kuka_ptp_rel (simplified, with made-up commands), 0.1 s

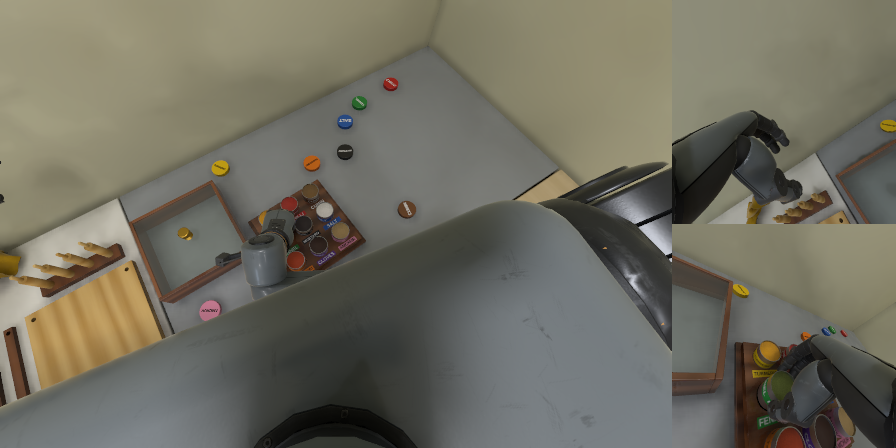R joints 2 12 -68 97 -31 -89 96, 369 18 72, 1 1 -100, 91 -42 1, 39, tips 17 18 123, 26 74 125, 6 74 124, -14 42 57. L joints 73 111 -82 113 -99 43 -141, 513 383 369, 1 -1 -100, -98 -19 -1, 53, tips 17 -12 124, 27 -81 125, 6 -81 125, -13 -41 66. Torso joints 880. Base. Head -23 69. Camera 102 -22 749, 33 -14 -93, -39 -92 0

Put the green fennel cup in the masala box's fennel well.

R: PTP_REL {A1 -0.04, A2 0.01, A3 -0.03, A4 -0.72, A5 -0.05, A6 0.63, A7 0.40}
R: GRIP(24.6)
L: GRIP(52.7)
